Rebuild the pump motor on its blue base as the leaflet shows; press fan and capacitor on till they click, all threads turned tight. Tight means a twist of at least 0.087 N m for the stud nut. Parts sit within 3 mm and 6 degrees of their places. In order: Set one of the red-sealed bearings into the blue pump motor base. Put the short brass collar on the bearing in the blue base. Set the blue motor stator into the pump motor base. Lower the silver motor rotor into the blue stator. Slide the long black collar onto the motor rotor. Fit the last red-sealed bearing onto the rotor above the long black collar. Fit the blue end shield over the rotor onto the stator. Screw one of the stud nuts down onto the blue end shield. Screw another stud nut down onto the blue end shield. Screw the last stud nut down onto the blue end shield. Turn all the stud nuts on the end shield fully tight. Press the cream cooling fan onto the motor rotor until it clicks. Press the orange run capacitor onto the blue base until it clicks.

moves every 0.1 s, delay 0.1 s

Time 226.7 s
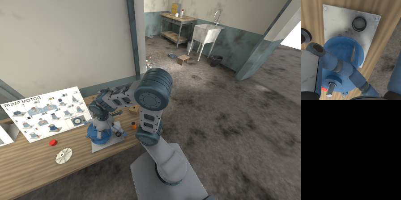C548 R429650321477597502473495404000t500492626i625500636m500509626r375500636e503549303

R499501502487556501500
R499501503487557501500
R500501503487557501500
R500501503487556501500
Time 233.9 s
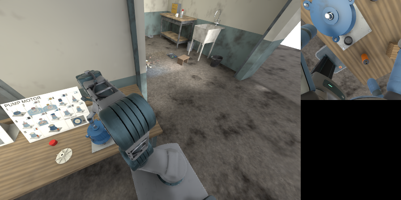C548 R440626331500600500578500562141t500406650i629500633m500566647r371500633e488549279

R517500515500448500500t500492498m500504501
R517501515500448500500t500492498m500504501
R517503514500448499500t500492497m500504501
R517505514500448500500t500492497m500504501
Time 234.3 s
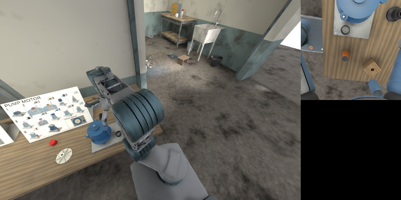C548 R447626337500600500513500599156t500396648i629500633m500571648r371500633e493549283

R517507513500448500500t500492497m500504501
R516509513500448500500t500493497m500504501
R515511511500448499500t500492496m500504501
R514513510500448499500t500492494m500504500
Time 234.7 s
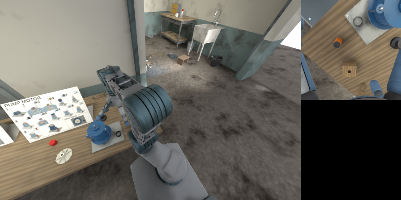C548 R454629343500600500441500581160t500385644i629500633m500576650r371500633e499549288

R513515510500448500500t500491493m500504500
R512517508500448500500m500504501
R510518507500448500500m500504500e508500512
R509519506500448500500m500504500
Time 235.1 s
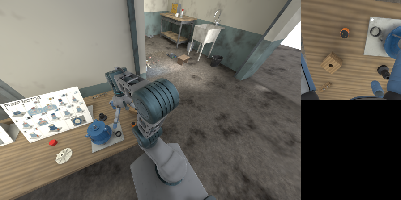C548 R459635347500600500401500517160t500375636i629500633m500580650r371500633e504549294

R508520506500448500500m500504500
R507520506501448500500m500504500
R506521505501448500500m500504500
R505521503500448500500m500504500
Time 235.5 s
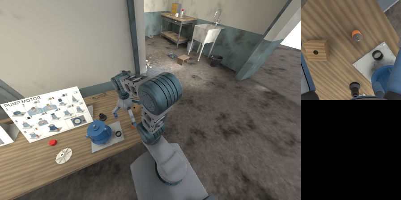C548 R463643350500600500417500444160t500374636i630500633m500584650r371500633e507549301

R504521503500448500500m500504500
R503521503500448500500m500504500
R503522503500448501500m500504500
R503522503500449501500m500504500
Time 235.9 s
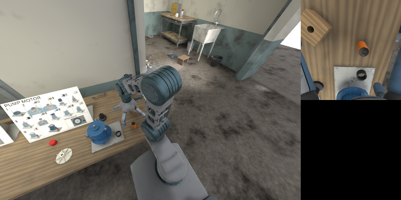C548 R464653351501600500479500402160t500374636i630500632m500589650r371500633e508548309

R503521503500450500500m500504500e500501521
R501516501501461500500m500504499e502502519
R500508501501481501500m500505499
R501501500500495501500
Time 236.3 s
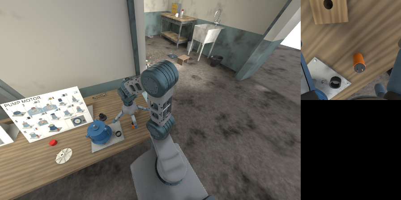C548 R465661352501600500546500411160t500374636i630500632m500594650r371500633e508549318

Rm500504499
Rm500504499
R500500500m500496503
Rm500499502
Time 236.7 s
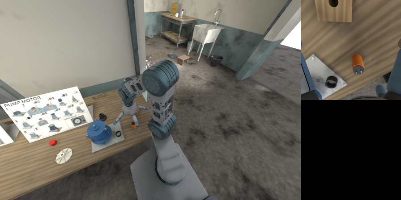C548 R466662352500600500551500414160t500374636i630500632m500598649r371500633e508549318

Rm500505499
Rm500508497
Rm500508497
Rm500507497
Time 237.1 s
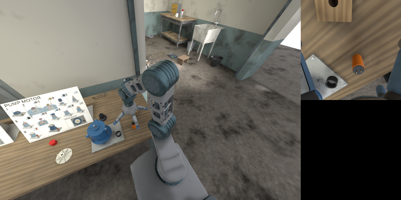C548 R465662352500600500550500414160t500374636i630500632m500601650r371500633e508549318

Rm500506498
Rm500505498
Rm500505498
Rm500505497
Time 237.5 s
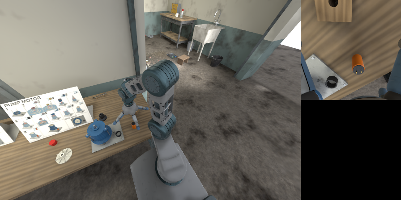C548 R465662352500600500550500414160t500374636i630500632m500609647r371500633e508549318

Rm500505497
Rm500505497
hold
Rm500504498
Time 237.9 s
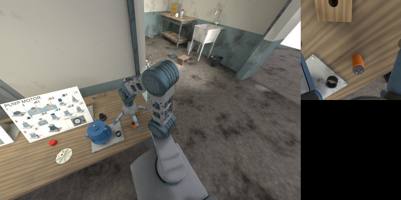C548 R465662352500600500550500414160t500374636i630500632m500615643r371500633e508549318

Rm500504498
Rm500504498
Rm500504497
Rm500505497
Rm500505496
Rm500505496
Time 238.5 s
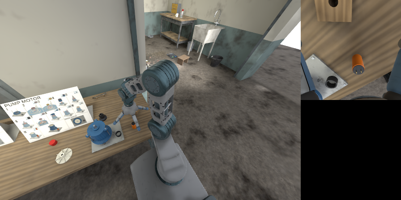C548 R465662352500600500550500414160t500374636i630500632m500621640r371500633e508549318

hold
hold
hold
hold
R497512500e493502509
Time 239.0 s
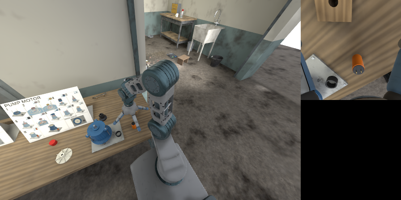C548 R465662352500600500550500414160t500374636i630500632m500626636r371500633e508549318

R494525499e485505518
R492531496e481508520
R490529493e481509516
R491523492e482508510
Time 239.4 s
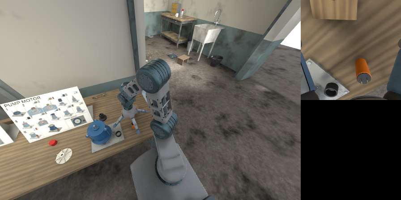C548 R463671351500600500550500414160t500374636i630500632m500626636r371500633e503551324

R492516494e485506506
R494511495
R495509496
R496507496
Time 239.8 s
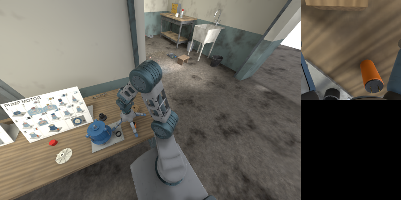C548 R460678349500600500550500413160t500374636i630500632m500626636r371500633e496554327

R496506497
R497504498
R498503499
hold
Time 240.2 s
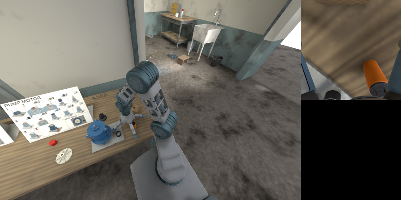C548 R458681347500600500550500414160t500374636i630500632m500626636r371500633e493555328

hold
R501500500
R502500501
R503500502
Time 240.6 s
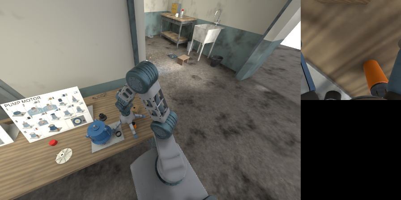C548 R458681347500600500550500414160t500374636i630500632m500626636r371500633e493555328

R504500503
R504500503
R503500503
R503499503
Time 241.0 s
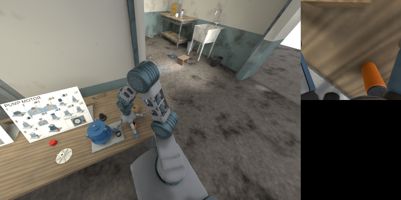C548 R460681348500600500550500414160t500374636i630500632m500626636r371500633e494555329

R504498503
R504495503
R504491503
R506483504
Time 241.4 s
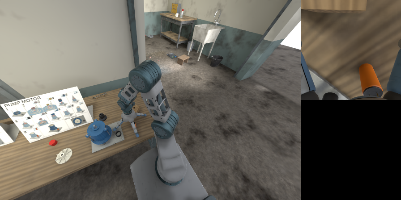C548 R461679350500600500550500414160t500374636i630500632m500626636r371500633e495555329

R508476506
R508471506
R506472505
R504478503
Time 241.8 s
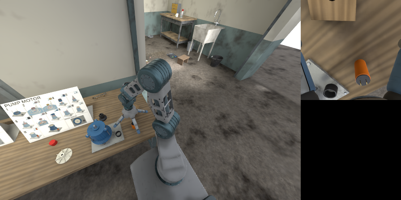C548 R464669352499600500550500414160t500374636i630500632m500626636r371500633e504552325

R503485502
hold
R500498501
hold
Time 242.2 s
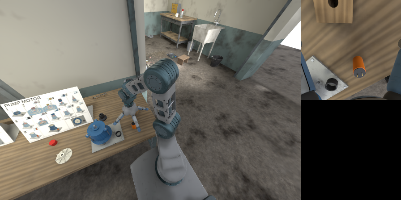C548 R465664353500600500550500414160t500374636i630500632m500626636r371500633e509550323

R500500500
hold
R499505499
R496515497
R493523494
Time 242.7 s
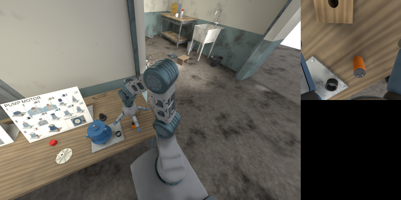C548 R465665353500600500550500414160t500374636i630500632m500626636r371500633e509550323

R491527493
R492524493
R493519493
R493514494
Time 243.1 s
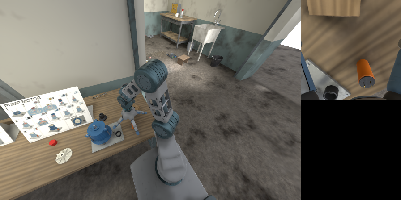C548 R462675350500600500550500414160t500374636i630500632m500626636r371500633e500553327

R494510495
R495508496
R496506497
R497505498
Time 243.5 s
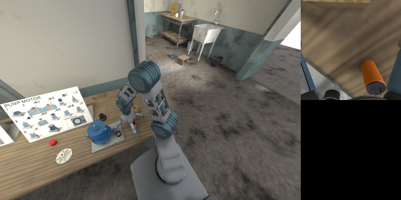C548 R459680348500600500550500414160t500374636i630500632m500626636r371500633e494555328

R497504498
hold
hold
hold
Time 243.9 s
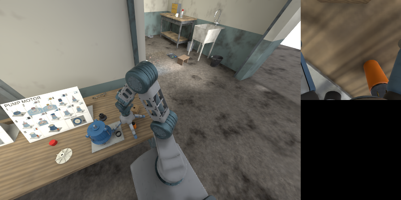C548 R458681347500600500550500414160t500374636i630500632m500626636r370500632e492555328

R501500501
R502500501
R502500502
R502500502
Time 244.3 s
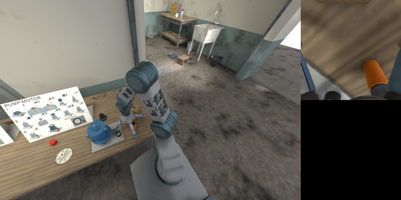C548 R458681347500600500550500414160t500374636i630500632m500626636r370500632e493555328

R502500502
R503500502
R503500502
R503500502
